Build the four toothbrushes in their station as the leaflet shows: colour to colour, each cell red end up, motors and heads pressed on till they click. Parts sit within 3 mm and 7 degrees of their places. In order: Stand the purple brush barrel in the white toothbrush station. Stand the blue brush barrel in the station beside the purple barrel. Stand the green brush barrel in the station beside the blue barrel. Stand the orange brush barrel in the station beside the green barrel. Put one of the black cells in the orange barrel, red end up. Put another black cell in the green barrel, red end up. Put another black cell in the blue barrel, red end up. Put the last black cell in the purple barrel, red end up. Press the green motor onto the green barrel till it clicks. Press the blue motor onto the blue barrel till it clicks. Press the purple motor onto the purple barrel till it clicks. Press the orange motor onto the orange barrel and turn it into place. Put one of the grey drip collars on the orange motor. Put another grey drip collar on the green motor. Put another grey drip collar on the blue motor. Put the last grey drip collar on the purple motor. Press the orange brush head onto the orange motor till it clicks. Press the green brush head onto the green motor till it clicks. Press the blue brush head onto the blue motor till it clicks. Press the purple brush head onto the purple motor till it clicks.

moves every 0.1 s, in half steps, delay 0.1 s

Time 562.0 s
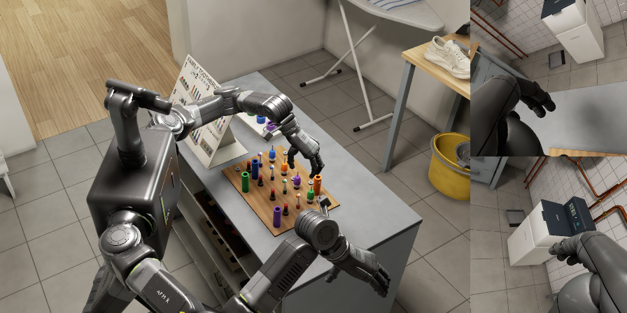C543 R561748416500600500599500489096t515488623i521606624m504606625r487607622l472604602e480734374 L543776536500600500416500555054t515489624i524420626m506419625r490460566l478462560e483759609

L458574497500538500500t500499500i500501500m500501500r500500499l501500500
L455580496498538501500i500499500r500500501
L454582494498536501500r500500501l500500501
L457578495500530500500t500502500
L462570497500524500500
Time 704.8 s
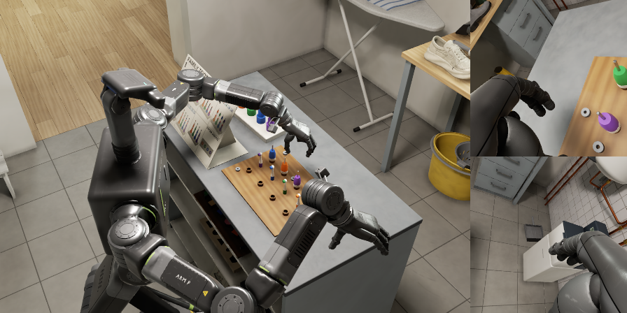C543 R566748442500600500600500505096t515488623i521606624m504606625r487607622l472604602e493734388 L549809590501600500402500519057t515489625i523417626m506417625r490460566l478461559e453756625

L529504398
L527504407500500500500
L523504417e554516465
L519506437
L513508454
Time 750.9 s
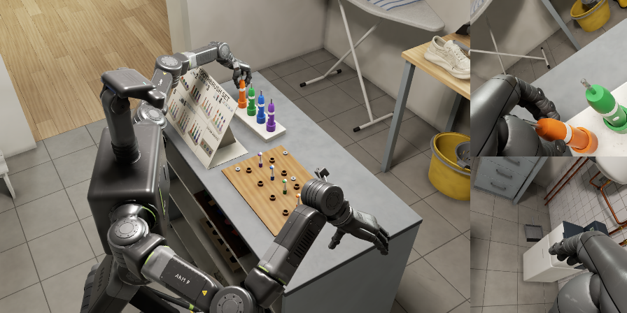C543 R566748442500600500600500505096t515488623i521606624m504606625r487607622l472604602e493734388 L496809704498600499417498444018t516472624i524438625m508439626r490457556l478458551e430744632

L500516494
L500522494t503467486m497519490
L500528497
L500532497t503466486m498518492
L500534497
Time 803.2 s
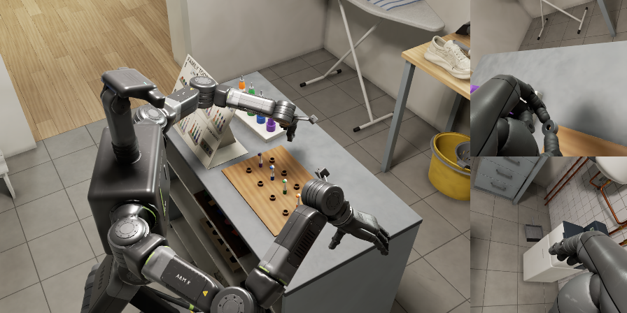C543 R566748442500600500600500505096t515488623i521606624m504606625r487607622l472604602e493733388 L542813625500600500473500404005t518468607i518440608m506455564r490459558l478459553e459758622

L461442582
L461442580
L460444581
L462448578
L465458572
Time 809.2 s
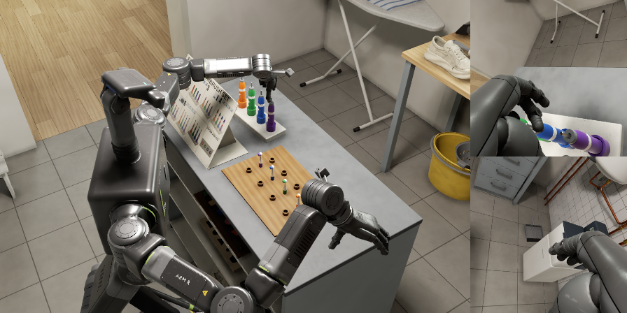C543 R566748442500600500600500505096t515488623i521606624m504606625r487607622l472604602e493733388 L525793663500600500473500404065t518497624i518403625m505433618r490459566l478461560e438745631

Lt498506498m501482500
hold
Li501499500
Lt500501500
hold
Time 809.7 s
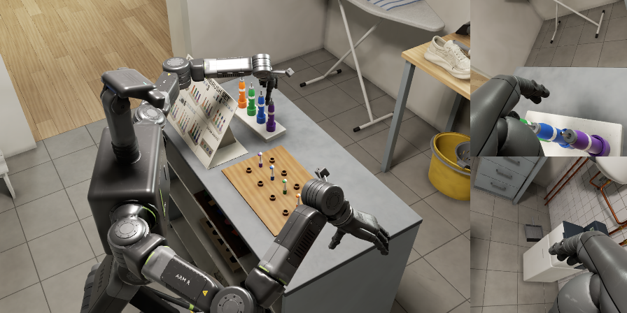C543 R566748442500600500600500505096t515488623i521606624m504606625r487607622l472604602e493733388 L525793663500600500473500404096t515512623i523394624m506394625r490459566l478461560e438745631

hold
L499482486t500491502i500503501m500504500
L502468470501504498500t500488501i500509501m500509500
L508474444501510498500t500489501i500511501m500513500
L514492422500514500500t500489500i500512500m500512500
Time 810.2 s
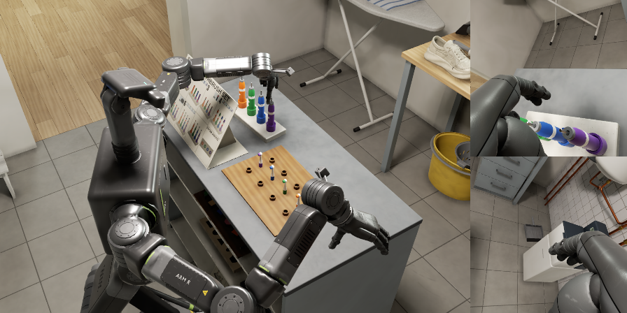C543 R566748443500600500600500505096t515488623i521606624m504606625r487607622l472604602e493733388 L526789657501600500470501405084t515502624i523403626m506402625r490459566l478461560e438744631

L517508404499518502500t500488500i500511500m500512500
L517520394500524500500t500488500i500511500m500512500
L517526391500528500500t500488500i500512500m500512500
L519528392500530500500t499500500i500502500m500503500
L520528391499532502500t500493500i500503500m500503500r500500499l500500499
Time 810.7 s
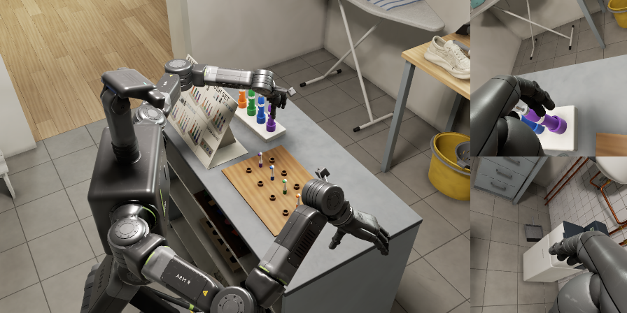C543 R566748442500600500600500505096t515488623i521606624m504606625r487607622l472604602e493733388 L530793633500600501452501412052t515487624i523419626m506419625r490459566l478461560e440746630

L518528389499532502500t500501500i500502500m500502500r500501500l501500500e529516491
L518528389500534500500t500497500i500505500m500505500e529512491
L520526391498534499500t500499500i500501500m500501500r500500501
L520528391500534500500t501487498i500505499m500505499r500500499l500500499
L517528394500534500500t500499500i500502500m500501500r499500500l499500500
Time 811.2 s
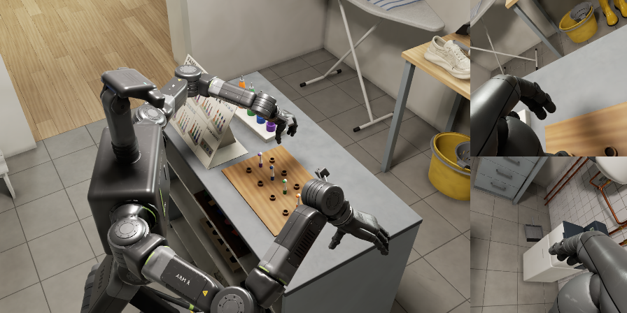C543 R566748442500600500600500505096t515488623i521606624m504606625r487607622l472604602e493733388 L536802604500600500428500431048t515484625i523421626m506422625r490460566l479461559e448751627

L517528391500534500500t500495500i500504500m500504500l500500499
L517528391500532500500t500505501i500500501m500499501r500500501l500500501
L520528391498530499500
L519528392498528499500t500503500i500499500e552528463
L516526401500522500500
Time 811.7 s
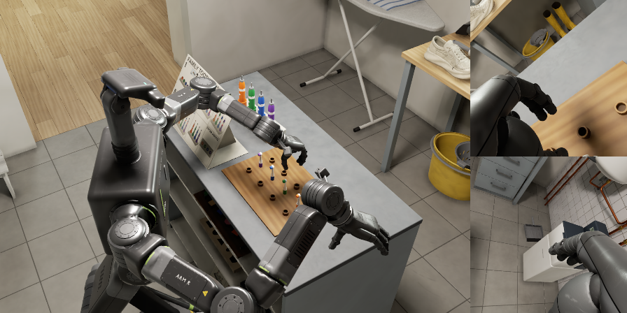C543 R566748442500600500600500505096t515488623i521606624m504606625r487607622l472604602e493733388 L541810576500600500411500455043t515482625i523424626m506424626r490460566l479461560e460759620

L513522414500516500500
L510520433500512500500
L508520451498508499500
L503524471498506499500
L499524486
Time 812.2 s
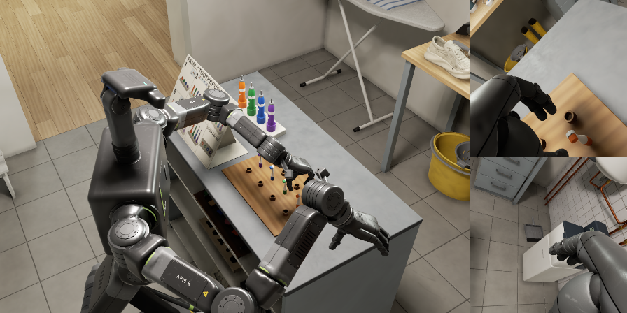C543 R566748442500600500600500505096t515488623i521606624m504606625r487607622l472604602e493733388 L545816557500600500406500466044t515483624i523424626m506424626r490460566l479461560e471766611

L500514494500500500500
L498504499
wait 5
L499498502
hold
hold
hold
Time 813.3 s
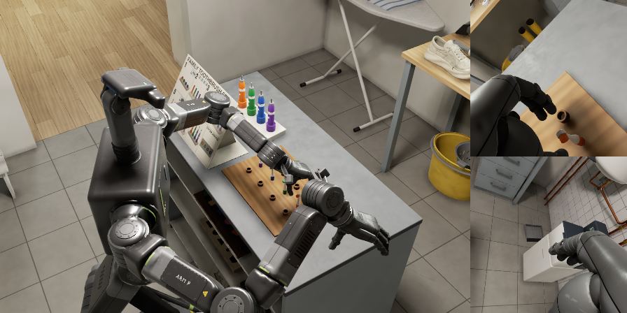C543 R566748442500600500600500505096t515488623i521606624m504606625r487607622l472604602e493733388 L545819556500600500406500467044t515483624i523424626m506424626r490460566l479461560e472768610

L496514502t500494500i500506500m500506500
L496530502
L497540500i500506500m500506500e498510496
L498542499t500495500i500506500m500506500
L498540499t500496500i500506500m500506500
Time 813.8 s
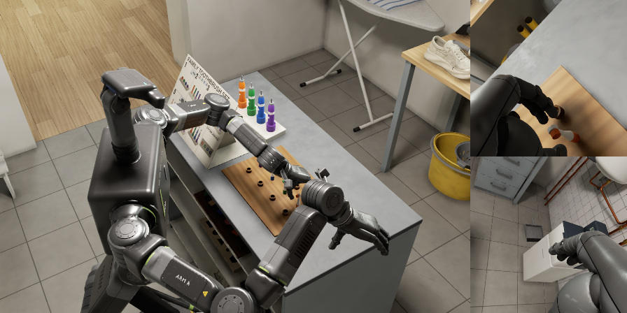C543 R566748442500600500600500505096t515488623i521606624m504606625r487607622l472604602e493733388 L545827556500600500406500467031t515477625i523431626m506431626r490460566l479461560e471770609

L497538500t500496500i500506500m500506500
L497528500t500495500i500506500m500506500
L497520500t500495500i500506500m500506500
L497510500t500495500i500506500m500506500
Lt500495500i500506500m500506500
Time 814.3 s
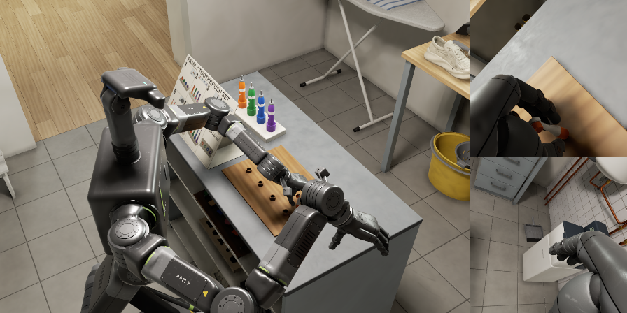C543 R566748442500600500600500505096t515488623i521606624m504606625r487607622l472604602e493733388 L545835556500600500406500467014t516470625i524441626m506440626r490460566l479461560e470773608

Lt499495500i500506500m500506500
Lt499495500i500501500m500506500
Lt500495500i500500499m500501499
Lt501494498i499506498m500504498r500500499l500500499
Lt501489496i498509497m500506496r500500497l501500497
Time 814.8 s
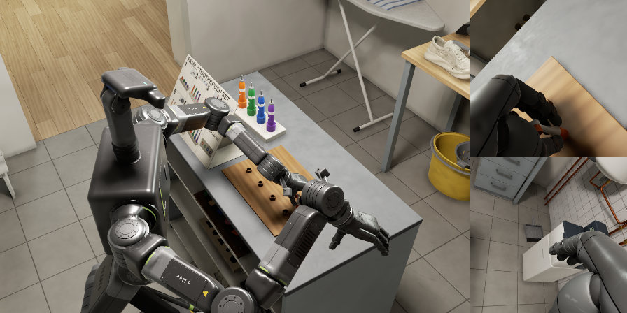C543 R566748442500600500600500505096t515488623i521606624m504606625r487607622l472604602e493733388 L545835556500600500406500467007t515465625i524442626m506444626r490460566l479461560e470773608

Lt501488495i498510497m499508496
L498486499r500500497l501499497
L497470500t501489496m499506497r500500497l501499497
L497450503r500500497
L495438509r500500497l500500498
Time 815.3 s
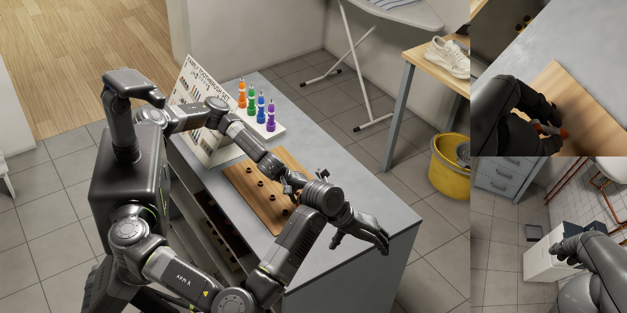C543 R566748442500600500600500505096t515488623i521606624m504606625r487607622l472604602e493733388 L545831556500600500406500467005t515465624i524445626m506446625r490460562l479460555e470772608

L488430529i499507498r500500497l500500498
L480428554500498500500e471452543
L473436577t502487496i498508497r500499498l500499498
L469448589500498500500r500499498
L466460595499498502500
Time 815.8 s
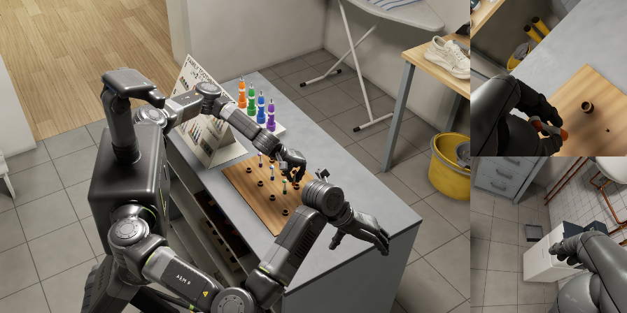C543 R566748442500600500600500505096t515488623i521606624m504606625r487607622l472604602e493733388 L541814569500600501406501466004t515465624i524445626m506446625r490460558l479460552e464763617

L465466599499496502500t501489497m500504498r499499499l500499499
L467470600
L465474599500498500500r499499499
L464476601500496500500
L464476601
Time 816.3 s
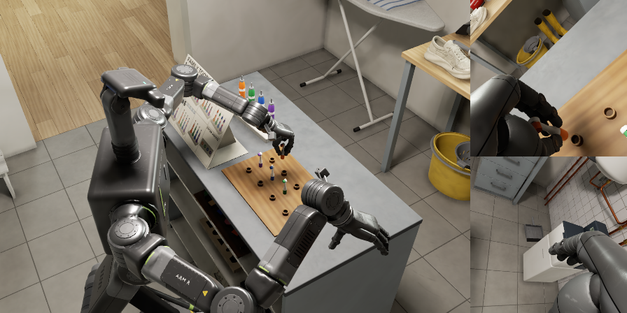C543 R566748442500600500600500505096t515488623i521606624m504606625r487607622l472604602e493733388 L532806595500600500407500463004t515465624i524445626m506446625r490459557l478458551e444751629

L465474602500496500500r500498499
L465476599500496500500
L464476601503496500500
L464476598503496500500t502488496
L465474599500496500500
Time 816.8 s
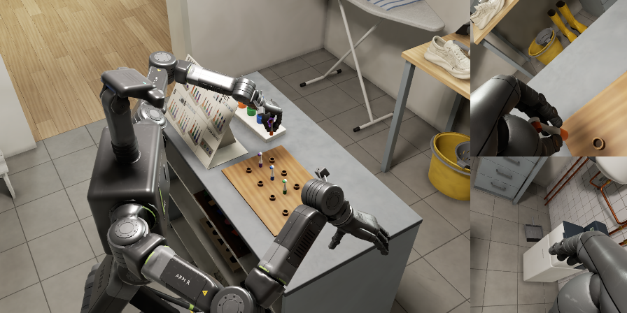C543 R566748442500600500600500505096t515488623i521606624m504606625r487607622l472604602e493733388 L522800625500600501408500460004t515465624i524445626m506446625r490457556l478458551e423738632

L465474599500496500500
L464476598500496500500i498509497e462484499
L464476598500496500500t502486495i498510496m500505498e469490497
L465474599500496500500t502488496i498509497m500504499e474490496
L464476601500496500500t502486495i497510496m500505498
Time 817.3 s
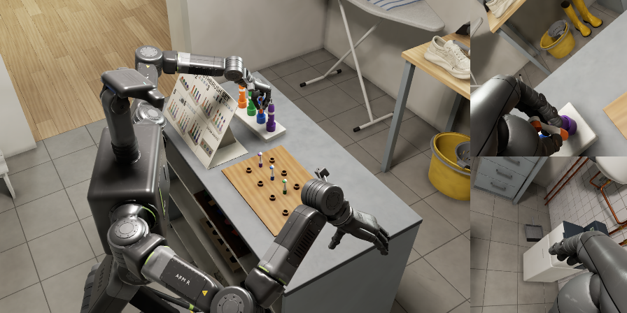C543 R566748442500600500600500505096t515488623i521606624m504606625r487607622l472604602e493733388 L514795650500600500410500457003t515464624i525445626m506446625r490457556l478458551e415734632

L464476601501496498500t502485495m500506497
L465474599t503484494i497511495
L465474599503498500500
L467474598502496501500
L468476596
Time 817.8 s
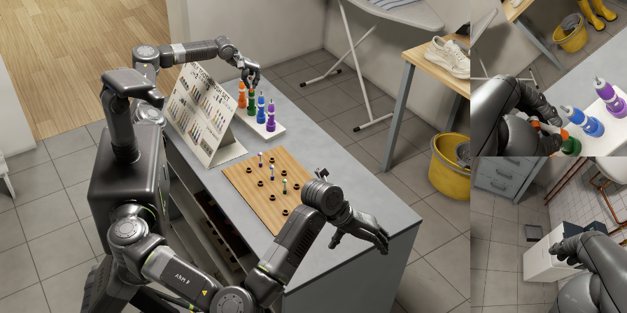C543 R566747442500600500600500505096t515488623i521606624m504606625r487607622l472604602e493733388 L504789677500600500411500454003t515464624i524444626m506446625r490457556l478458551e413733631

L468478593
L470478585501498498500
L474482570
L480490554502498501500
L484500537
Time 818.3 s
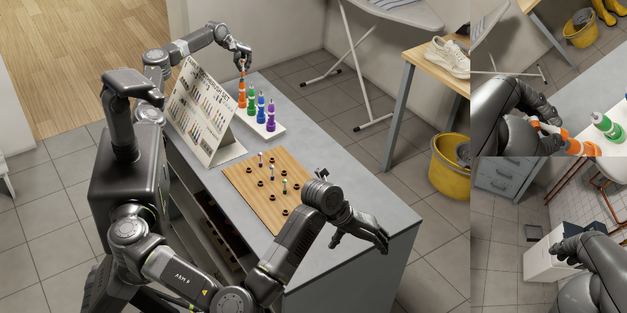C543 R566748443500600500600500505096t515488623i521606624m504606625r487607622l472604602e493733388 L497784700501600500412501453003t515464624i524444626m506446625r490457556l478458551e422737632

L490510521
L495514509t502490497i498509497m500503498
L496510502
hold
hold
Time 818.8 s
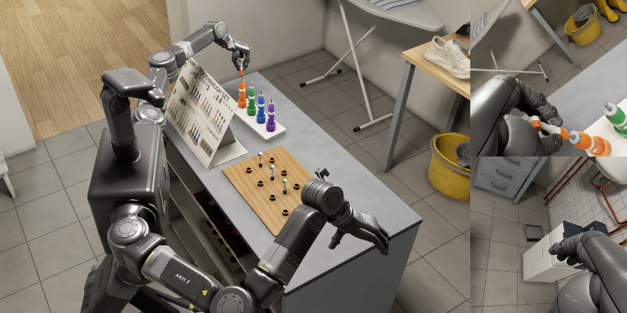C543 R566748442500600500600500505096t515488623i521606624m504606625r487607622l472604602e493733388 L495787704500600500412500452004t515464624i524444626m506446625r490457556l478458551e427739632

L500496497
hold
L500500497501494496500
L500504497504490493500
L498502496502492494500
L498502496
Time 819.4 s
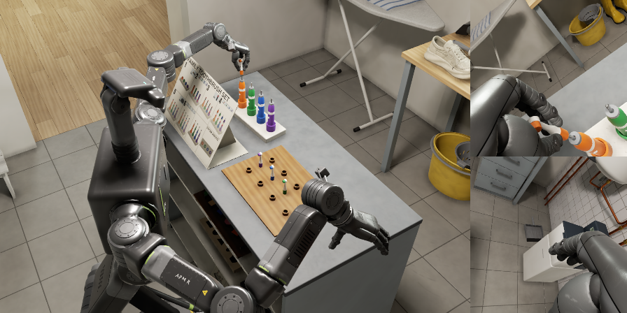C543 R566748442500600500600500505096t515488623i521606624m504606625r487607622l472604602e493733388 L496788704502600502414503449004t515464624i524444626m506446625r490457556l478458551e425739632

L500504497
L500508497
L500508497
L497508497
hold
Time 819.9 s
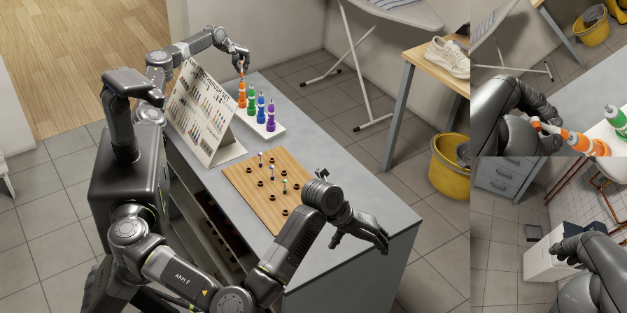C543 R566748442500600500600500505096t515488623i521606624m504606625r487607622l472604602e493733388 L496790704503600502415504448004t515464624i524444626m506446625r490457556l478458551e424738632

hold
hold
L500498497
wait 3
L500498494i497510496m500503499
hold
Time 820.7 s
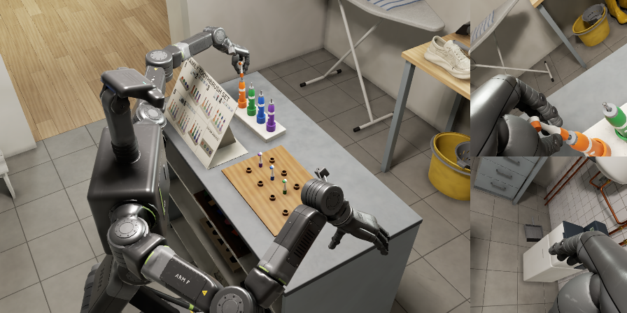C543 R566748442500600500600500505096t515488623i521606624m504606625r487607622l472604602e493733388 L496791704503600502415504448004t515464624i524444626m506446625r490457556l478458551e424738632

hold
hold
L500508497
L500516497
L500522497t502488496
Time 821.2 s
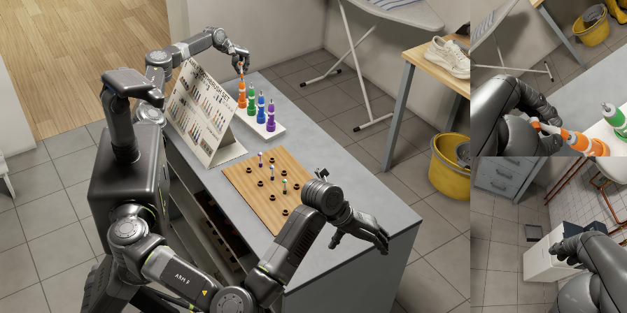C543 R566748442500600500600500505096t515488623i521606624m504606625r487607622l472604602e493733388 L496791704504600502415504448004t515465624i524445626m506446625r490457556l478458551e423738632

L498520499t502486496i498511496m500504499
L500520497t502484494i497512495m500504498
L500520497
L501522498m500505498
L501520498
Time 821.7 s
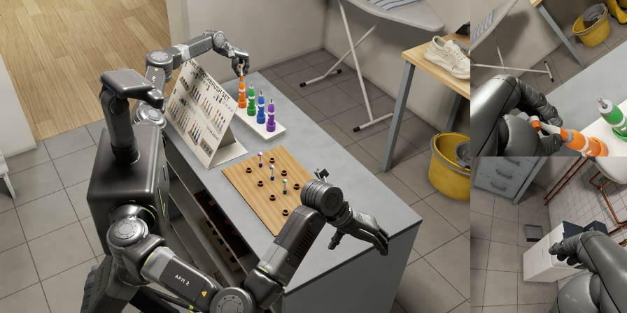C543 R566748442500600500600500505096t515488623i521606624m504606625r487607622l472604602e493733388 L496794703504600502415504448003t515464624i524444626m506446625r490457556l478458551e424739632

L500520497
L500522497
Li498510497m499507497
hold
hold
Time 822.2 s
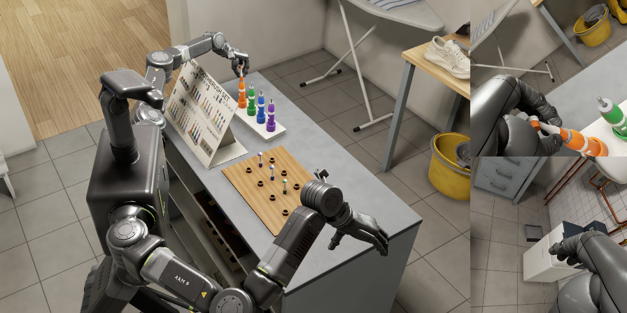C543 R565748442500600500600500505096t515488623i521606624m504606625r487607622l472604602e493733388 L495795704505600502415505447003t515464623i524445626m505447625r490457556l478458551e424739632

hold
L503514497
L503508497
L501502498
L500496500
L500492497
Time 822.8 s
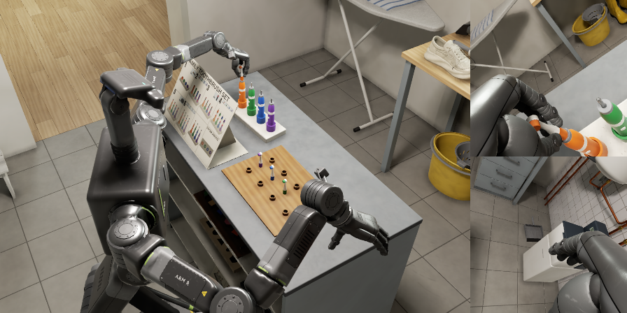C543 R566748442500600500600500505096t515488623i521606624m504606625r487607622l472604602e493733388 L496795704504600502415504448003t515464623i524444626m505447625r490457556l478458551e424739632

L500490497
Lt501490497i498508497m500504498
hold
L498502496
L498508496t501489497
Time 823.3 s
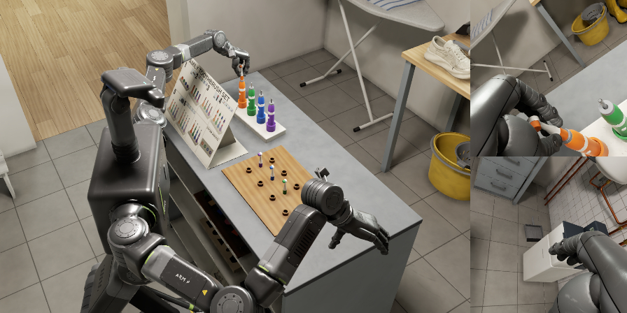C543 R566748442500600500600500505096t515488623i521606624m504606625r487607622l472604602e493733388 L496794704503600502415504448003t515464624i525445626m505447625r490457556l478458551e424739632

L500508497
Lt502488496i498507497
Lt502486495i498508497m500505497
Lt502484495m500506497
Li497510496m500507496
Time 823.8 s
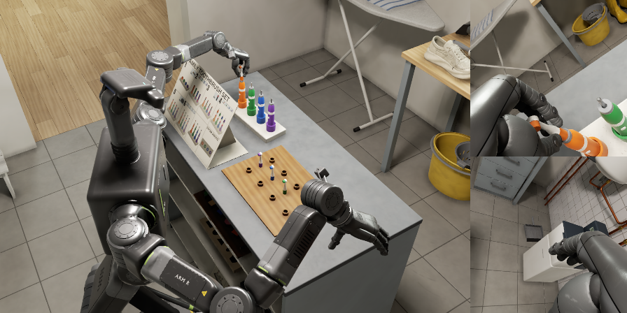C543 R566748442500600500600500505096t515488623i521606624m504606625r487607622l472604602e493733388 L496795704504600502415504448003t515464624i525445626m505447625r490457556l478458551e424739632

L500504497t502488496i498507497m500505497
Lt500496499i499503499m500502499
L500502497t500501500i500499500m500499500
Lt500502500i500499500m500499500
L500500497t500502500i500498500m500498500
L500496497t500502500i500498500m500497500
L500490497t500506500i500493500m500491501r500501501l500501501
L500474497t500512500i500485499m500484501r500501502l500502504
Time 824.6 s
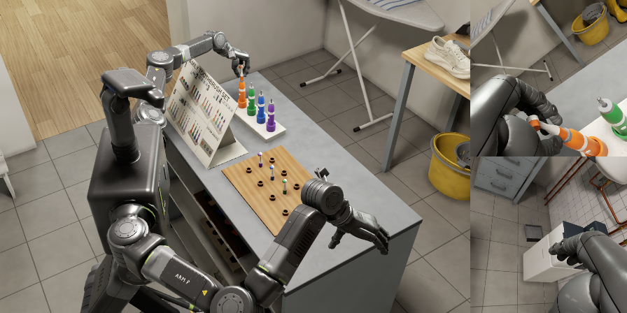C543 R566747443500600500600500505096t515488623i521606624m504606625r487607622l472604602e493733388 L496795704503600502415504448009t515467624i525441626m505444624r490457556l478458551e424739632

L498454496t500516500i499483499m500482500r500502506l500501503
L498434496m501487500r500501504l501501506
L501426490t500506500r500501507l501501504
L511452457r500501505l501501504
L522486422r500501503
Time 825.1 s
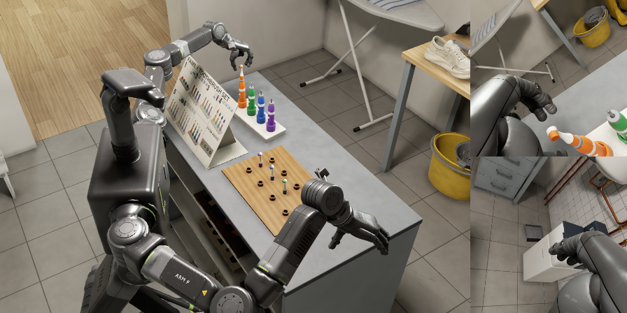C543 R566748442500600500600500505096t515488623i521606624m504606625r487607622l472604602e493733388 L496783703503600502415504448043t514483624i524424625m506424625r490459562l479461557e423737632

L526512401499502502500r500500502
L527522394499504502500r500500501l500500501e460484495
L529526396
L530526400
L529528398499502502500
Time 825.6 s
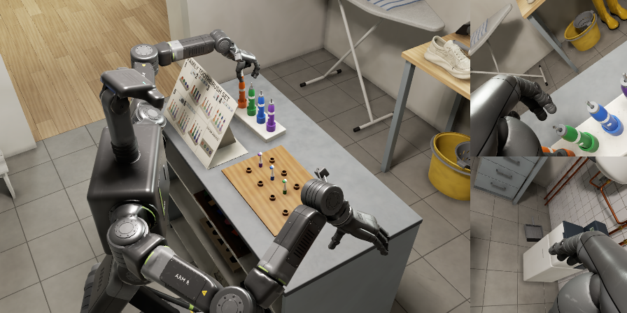C543 R566748442500600500600500505096t515488623i521606624m504606625r487607622l472604602e493733388 L503785679503600502414503449044t514483624i524423625m506424625r490460566l478461560e411732631

L529526398499504502500
L530526397498504499500
L529526398498504499500
L529526398499504502500
L529526398499504502500
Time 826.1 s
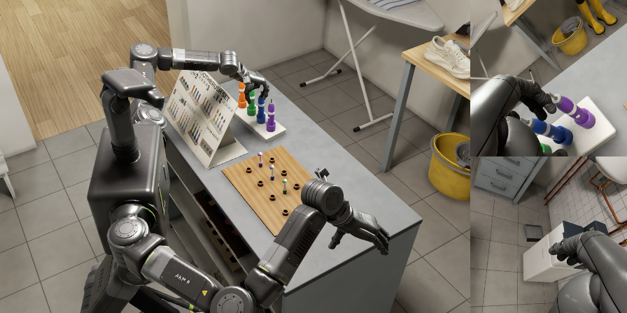C543 R566748442500600500600500505096t515488623i521606624m504606625r487607622l472604602e493733388 L511793653502600502413503452044t514483624i524423625m506424625r490460566l478461560e411731631

L528526400
L529526398499504502500
L529526398
L529526398500504500500
L529526398500504500500
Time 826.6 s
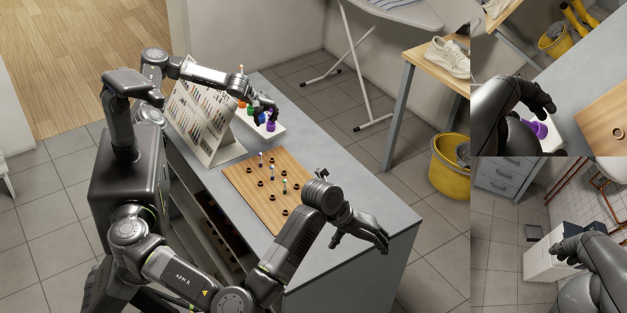C543 R566748442500600500600500505096t515488623i521606624m504606625r487607622l472604602e493733388 L520801624501600501411501455044t514483624i524423625m506424625r490460566l478461560e423739632

L529526398
L527526397499502502500
L528524400499504502500e570544486
L528526400e574542481
L528524400500502500500
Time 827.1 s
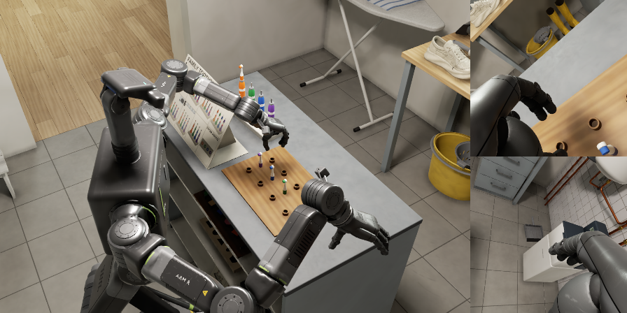C543 R566748442500600500600500505096t515488623i521606624m504606625r487607622l472604602e493733388 L527808600500600500410500457044t514483624i524423625m506424625r490460566l478461560e437749630

L524524410500502500500
L519520422500502500500
L514520441
L511520457
L505524473
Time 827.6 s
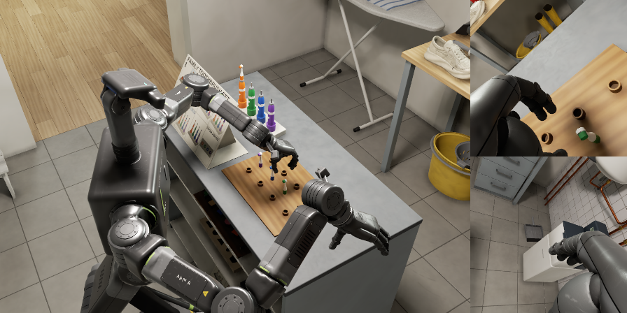C543 R566748442500600500600500505096t515488623i521606624m504606625r487607622l472604602e493733388 L534815577500600500409500458044t514483624i524423625m506424625r490460566l478461560e456761622

L502522486
L500514494
hold
hold
hold
